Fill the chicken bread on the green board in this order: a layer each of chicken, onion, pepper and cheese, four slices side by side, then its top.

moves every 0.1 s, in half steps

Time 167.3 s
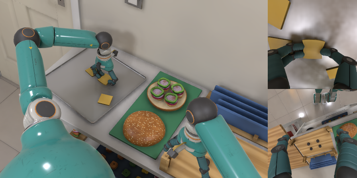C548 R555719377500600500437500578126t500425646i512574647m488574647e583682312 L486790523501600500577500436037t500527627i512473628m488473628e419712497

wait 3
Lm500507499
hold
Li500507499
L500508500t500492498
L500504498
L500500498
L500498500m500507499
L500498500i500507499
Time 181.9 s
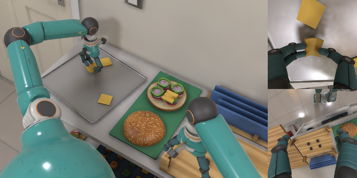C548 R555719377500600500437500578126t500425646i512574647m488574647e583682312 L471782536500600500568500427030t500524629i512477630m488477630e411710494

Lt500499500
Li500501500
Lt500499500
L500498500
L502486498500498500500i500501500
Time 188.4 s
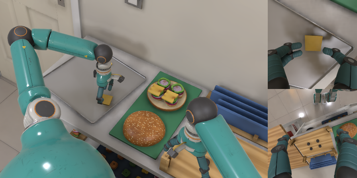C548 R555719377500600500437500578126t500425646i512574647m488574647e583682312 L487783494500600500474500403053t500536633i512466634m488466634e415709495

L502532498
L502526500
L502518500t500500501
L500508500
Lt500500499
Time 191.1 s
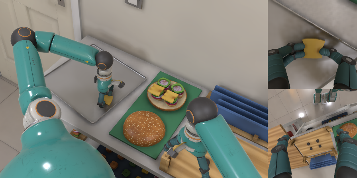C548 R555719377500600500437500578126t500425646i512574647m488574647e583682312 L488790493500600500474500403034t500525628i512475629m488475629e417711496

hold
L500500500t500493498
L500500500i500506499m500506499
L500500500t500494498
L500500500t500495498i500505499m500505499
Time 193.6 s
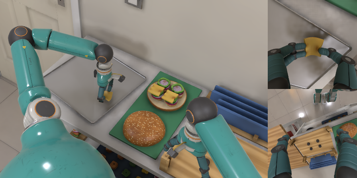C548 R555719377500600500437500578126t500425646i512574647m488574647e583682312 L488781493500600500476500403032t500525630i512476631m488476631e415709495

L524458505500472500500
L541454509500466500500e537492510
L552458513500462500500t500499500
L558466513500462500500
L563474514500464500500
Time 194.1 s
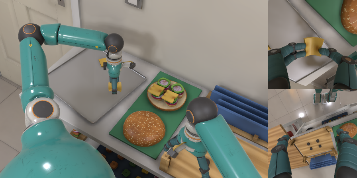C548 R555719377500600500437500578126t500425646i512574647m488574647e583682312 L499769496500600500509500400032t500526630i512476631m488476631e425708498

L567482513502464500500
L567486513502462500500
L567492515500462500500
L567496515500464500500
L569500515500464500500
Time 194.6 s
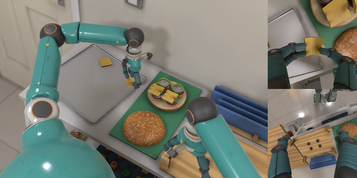C548 R555719377500600500437500578126t500425646i512574647m488574647e583682312 L518766501500600500543500410033t500526630i512476631m488476631e444710501

L569500515502464500500
L567500515502464500500e568500493
L567500515500464500500e567500489
L567500515500464498500e567504487
L567506513502464500500e566506483
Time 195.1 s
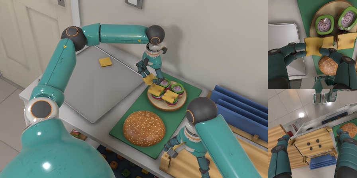C548 R555719377500600500437500578126t500425646i512574647m488574647e583682312 L536766505499600499572500430033t500526630i512476631m488476631e463711499

L565506514502464500500
L554514512502470500500
L541522509502478498500
L526524506500488498500
L511520504
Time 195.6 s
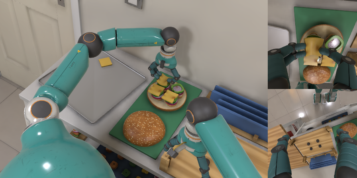C548 R555719377500600500437500578126t500425646i512574647m488574647e583682312 L549770509500600500587500450033t500526630i512476631m488476631e477714494

L502514502
L500508500
L500504500
hold
hold
Li500501499m500500499
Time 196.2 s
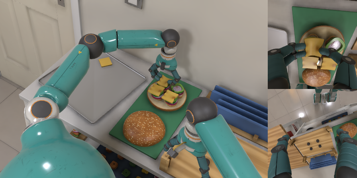C548 R555719377500600500437500578126t500425646i512574647m488574647e583682312 L550772509500600500586500450033t500526630i512476631m488476631e477715494

L500498500t500501500i500498500m500498500
L500496500t500505501i500494501m500494501
L500492500t500508501i500492501m500492501
L500488500
L500482500t500504500
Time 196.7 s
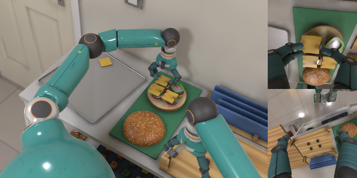C548 R555719377500600500437500578126t500425646i512574647m488574647e583682312 L550771509500600500586500450044t500531631i512470632m488470632e477714494

L500476500i500498500
L498472500500498500500
L486476509500490500500
L471482519500482500500
L464490523500472500500
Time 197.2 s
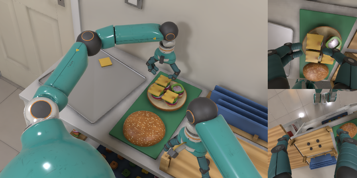C548 R556719377500600500437500578126t500425646i512574647m488574647e583682312 L547765511500600500590500456050t500534631i512467632m488467632e475711495

L465496525500466500500
L465500525500462500500
L463500525500462500500
L463500525500464500500
L463500525500462500500
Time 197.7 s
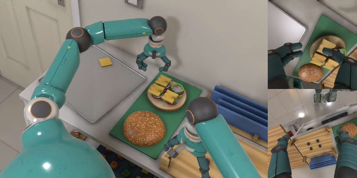C548 R555719377500600500437500578126t500425646i512574647m488574647e583682312 L537764517501600500599499489050t500534631i512467632m488467632e465710498

L463500525500462500500
L463500525500464500500
L463500525500464500500
L465500525500462500500
L465500526500462500500e472492502
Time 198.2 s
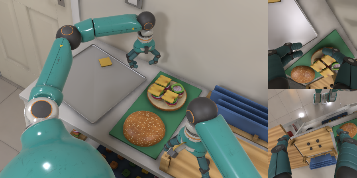C548 R555719377500600500437500578126t500425646i512574647m488574647e583682312 L526764524501600500597499525050t500534631i512467632m488467632e456710500

L463500525500464500500e472490502
L463498525500464500500
L463500525500464500500
L463502525500462502500
L465500525500462500500
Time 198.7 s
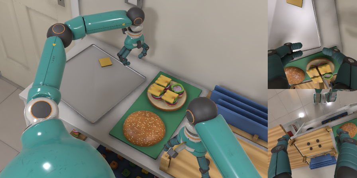C548 R555719377500600500437500578126t500425646i512574647m488574647e583682312 L516764531500600501582499557050t500534631i512467632m488467632e448709500

L463500525500464500500
L463500525500464500500
L463500525500462500500
L463502525500462500500
L465504525500464500500
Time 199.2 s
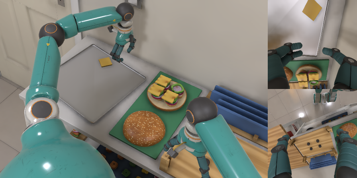C548 R555719377500600500437500578126t500425646i512574647m488574647e583682312 L505764537501600501557499582050t500534631i512467632m488467632e441709501

L465504525500464500500
L465508525500462500500
L465510525500462500500
L467514524500464500500
L467516524500464500500
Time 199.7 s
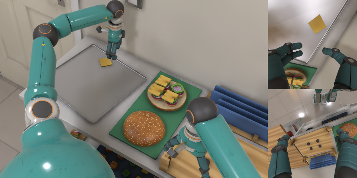C548 R555719377500600500437500578126t500425646i512574647m488574647e583682312 L497766543501600501528499596050t500534631i512467632m488467632e435710500

L466520522500464502500
L468522522500462500500
L470526519500462500500
L473530516500464500500
L481534515500464500500e496504501
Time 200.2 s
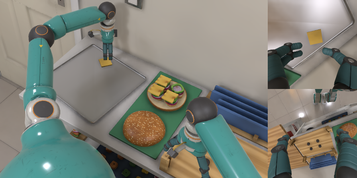C548 R555719377500600500437500578126t500425646i512574647m488574647e583682312 L487773549500600501489499599050t500534631i512467632m488467632e432712500

L484538512500464500500e498502500
L491532506500470500500
L495522503500476500500
L498510500500486500500
L500504500
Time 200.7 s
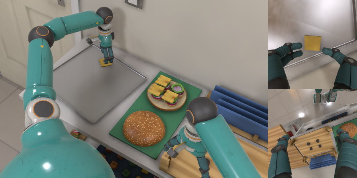C548 R555719377500600500437500578126t500425646i512574647m488574647e583682312 L484780551500600500465500594050t500534631i512467632m488467632e431713500

hold
hold
L500512500t500501501i500498502m500498502
L500524502
L500532502
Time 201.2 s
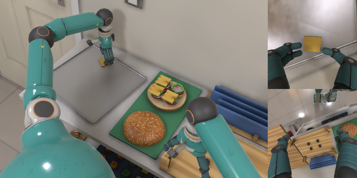C548 R555719377500600500437500578126t500425646i512574647m488574647e583682312 L484783551500600500465500594052t500534632i512466633m488466633e432714501

L502532500
L500526500
L500518500
L500508500
L500504500i500500501m500500501
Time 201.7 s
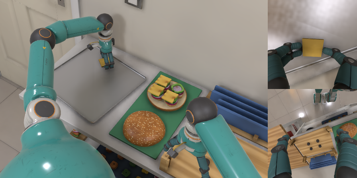C548 R555719377500600500437500578126t500425646i512574647m488574647e583682312 L485788551500600500465500594052t500535632i512466633m488466633e432715501

hold
Lt500501501
L500506500t500497498i500504497m500504497
L500512500t500493498i500506498m500506498
L498518502t500497499i500502500m500502500
L498518500498500500500t500494499i500504500m500504500
L498518500t500492497i500506499m500506499
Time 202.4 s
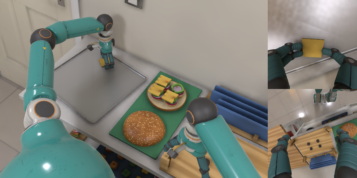C548 R555719377500600500437500578126t500425646i512574647m488574647e583682312 L485789551501600500465500594046t500532630i512469631m488469631e433716501

Li500507498m500507498
L497518503t500489496i500510497m500510497
L497516503
hold
Lt500493499
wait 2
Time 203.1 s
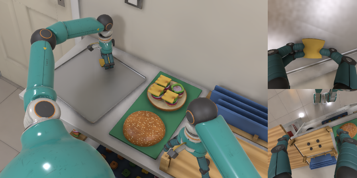C548 R555719377500600500437500578126t500425646i512574647m488574647e583682312 L485790551501600500464500593035t500526628i512474629m488474629e433716501

hold
L498510500t500493498
L498506500
L498502500
L498500500t500493498i500507499m500507499
L498498500
Lt500492498
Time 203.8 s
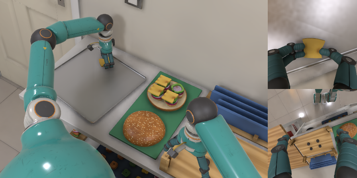C548 R555719377500600500437500578126t500425646i512574647m488574647e583682312 L485789551500600500465501593034t500525628i512475629m488475629e433716501

L498500500
L498500500
L498500500
hold
L498502500t500494498
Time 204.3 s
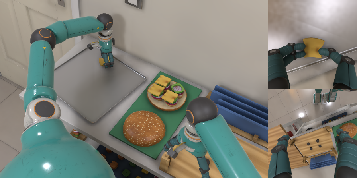C548 R555719377500600500437500578126t500425646i512574647m488574647e583682312 L485788551500600500465500593031t500524628i512475629m488475630e432716501

L498502500t500495499i500505499m500505499
L498500500
L498500500t500496499
L498498500
L498496500t500497499i500503500m500503500
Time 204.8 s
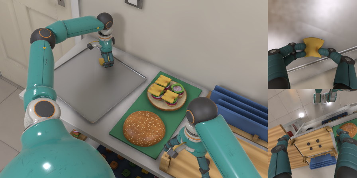C548 R555719377500600500437500578126t500425646i512574647m488574647e583682312 L485787551500600500465501593030t500523628i512477629m488476630e432715501

L498494500
L500492500t500498500
L500486500i500502500
L500480500m500502500
L500478500t500499500i500501500m500501500
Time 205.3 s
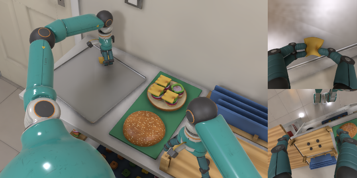C548 R555719377500600500437500578126t500425646i512574647m488574647e583682312 L485784551500600499465500594029t500523629i512477630m488477630e432714501

L500480500
hold
Li500501500
L500500500t500499500
hold
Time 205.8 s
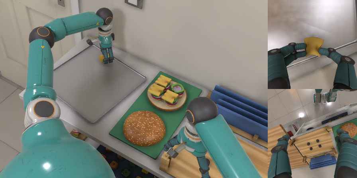C548 R555719377500600500437500578126t500425646i512574647m488574647e583682312 L484782551500600500465500594030t500524630i512477631m488477630e432714501

L502498500500502500500i500501500
L504486499500506500500t500499499
L509472496500512500500m500501500
L521458485500518500500
L537452473500522500500
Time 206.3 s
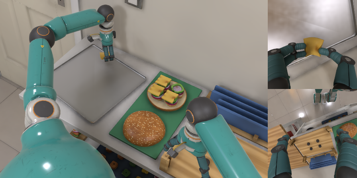C548 R555719377500600500437500578126t500425646i512574647m488574647e583682312 L486777551500600499471501596031t500525630i512476631m488477631e432712500

L555454463500522500500
L566462456500522502500
L575470450500522500500e541488501
L579478449500522500500e549486499
L580490447500522500500
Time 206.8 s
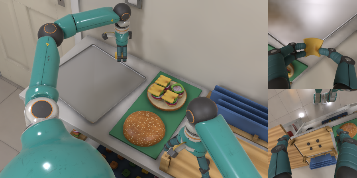C548 R555719377500600500437500578126t500425646i512574647m488574647e583682312 L505766538500600500494500600031t500525630i512476631m488477631e442709501

L580496445500522500500
L580498447500522500500
L580500447500524500500
L580500447500524498500
L580500447500522498500
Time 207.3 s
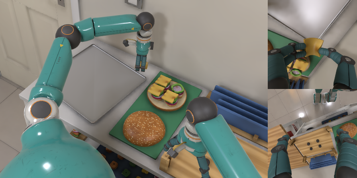C548 R555719377500600500437500578126t500425646i512574647m488574647e583682312 L528766524500600500516500599031t500525630i512476631m488477631e458709499

L580500447500522500500
L580500447500522500500
L580500447500522500500
L578500447500522500500
L574504448500522498500
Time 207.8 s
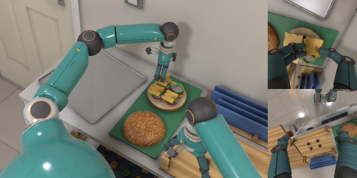C548 R555719377500600500437500578126t500425646i512574647m488574647e583682312 L550766509499600500536500593031t500525630i512476631m488477631e479711493

L569508453500522498500
L557514462500520500500
L541520472500514500500
L521524485
L509522494502502500500
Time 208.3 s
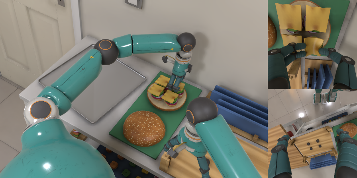C548 R556719377500600500437500578126t500425646i512574647m488574647e583682312 L564770501500600499550501587031t500525630i512476631m488477631e491714486

L502516500
L500510500
hold
hold
hold
L500500500t500499500i500500499m500499500
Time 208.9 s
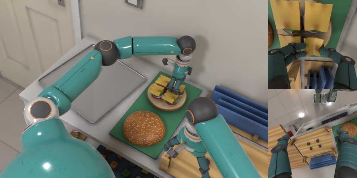C548 R555719377500600500437500578126t500425646i512574647m488574647e583682312 L564772500500600500550500587031t500525630i512476631m488477631e492715486

L500498500t500503500i500496500m500496500
L500496500t500507501i500493501m500492501
L500492500t500508501i500492501m500492501e502490498
L500488500t500506500e502490498
L500482500i500497500m500497500e502490498
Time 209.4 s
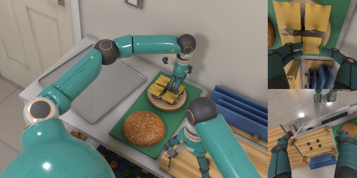C548 R555719377500600500437500578126t500425646i512574647m488574647e583682312 L564770500500600500550500587048t500533631i512468632m488468632e492713486

L500476500e499486496
L500472498500502500500
L486476483500508500500
L472482465500514500500
L458488450500522500500
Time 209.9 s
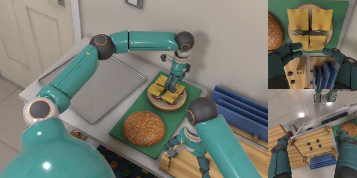C548 R555719377500600500437500578126t500425646i512574647m488574647e583681312 L560764495500600501557499582049t500534630i512468632m488467632e488709488

L450496442498526500500
L449498438498528500500
L449500438500528500500
L449500438500528500500
L449500438498528502500
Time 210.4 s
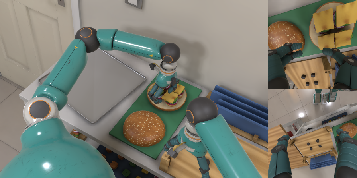C548 R555719377500600500437500578126t500425646i512574647m488574647e583681312 L546764478500600501576499565049t500534630i512468632m488467632e475707494

L449502438498528502500
L449504440500530500500e471492509
L449510440500530500500e477490505
L451512439498528502500
L457514448498528502500
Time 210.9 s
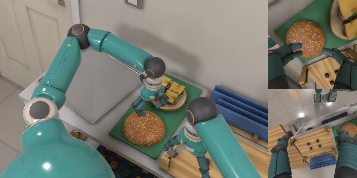C548 R555719377500600500437500578126t500425646i512574647m488574647e583682312 L532766461500600501591500541049t500534630i512468632m488467632e468705496

L468520460498528500500
L480520474498524500500
L489516486500518500500
L497510495
hold
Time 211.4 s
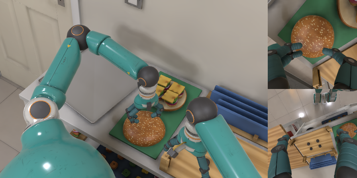C548 R555719377500600500437500578126t500425646i512574647m488574647e583682312 L528770455500600501597500526049t500534630i512468632m488467632e467707496

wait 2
Lt500503502i500497502m500497502
Lt500518507i500480508m500481508
Lt500541507i500455508m500455508
Lt500557497i500440497m500440497
Lt500549489i500450488m500450488
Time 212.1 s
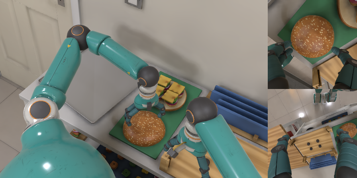C548 R555719377500600500437500578126t500425646i512574647m488574647e583682312 L529770455500600500597500526126t500571639i512426641m488426641e467707496

Lt500530487
Lt500513492m500489493
hold
hold
L502514500
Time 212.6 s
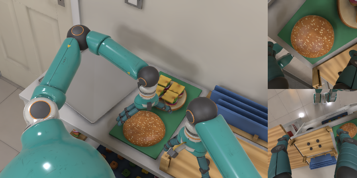C548 R555719377500600500437500578126t500425646i512574647m488574647e583682312 L529770455500600500597500526126t500601626i512399630m488398629e467707496

L504528499
L502534498
L502536498
L502536500
L500536500
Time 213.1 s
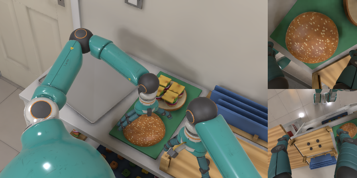C548 R555719377500600500437500578126t500425646i512574647m488574647e583682312 L529779455500600500597500526126t500602626i512399630m488398629e469711497

L500534500
L500532500
L500524500
L500514500
L500506500
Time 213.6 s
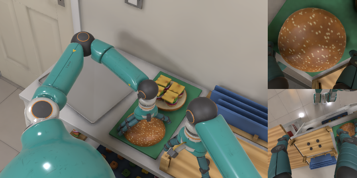C548 R555719377500600500437500578126t500425646i512574647m488574647e583682312 L529786455500600500597500526126t500602626i512399630m488398629e470715497

hold
hold
Lt500496504i500505503m500505503
L500498500t500488510i500513508m500513508
L500496500t500488510i500513508m500513508
L500496500t500488510i500512508m500512508
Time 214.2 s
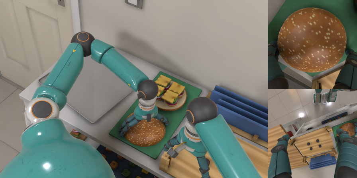C548 R555719377500600500437500578126t500425646i512574647m488574647e583682312 L529786455500600500597500526126t500595632i512407635m488406634e470715497

L500494500t500489508i500512508m500511507e502492498
L500494500t500488508i500512508m500512508e500488498
L500494500t500486507i500513507m500512507
L500494500t500488505i500514505m500512506
L500494500t500490503i500514503m500513504
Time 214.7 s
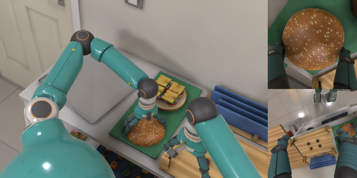C548 R555719377500600500437500578126t500425646i512574647m488574647e583682312 L529784455500600500597500526126t500578643i512422644m488421644e470713497

Lt500493502m500512503
L502496500i500508502
Lt500508497i500508501m500507501
L500498500m500507501
Lm500507501
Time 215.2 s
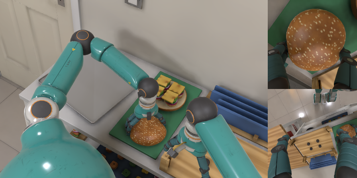C548 R555719377500600500437500578126t500425646i512574647m488574647e583682312 L529784455500600500597500526126t500582641i512435646m488433646e470713497

Lt500489505i500502501m500502501
L500498500t500482507i500505502m500505502
Lt500479507i500509502m500508502
Lt500483505i500511502m500510502
hold
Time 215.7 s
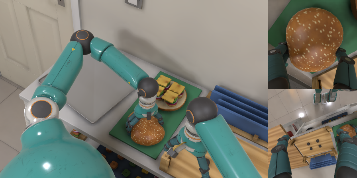C548 R555719377500600500437500578126t500425646i512574647m488574647e583682312 L529783455500600500597500526115t500569647i512438647m488436647e470713497

Lt500491502i500508501m500508501
Lt500492501m500507501
Lt500492500i500507500m500507500
Lt500492500i500507500m500508500
Lt500494500m500506500
